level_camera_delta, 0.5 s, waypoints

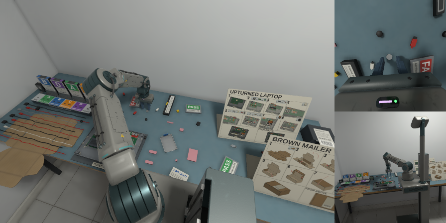R -144 778 716, 0 100 0, -96 1 27, 33. Base. Head -74 49. Camera 816, 0 75 66, 100 0 0

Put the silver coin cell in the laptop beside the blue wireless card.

R504524502501500501500 B500500500
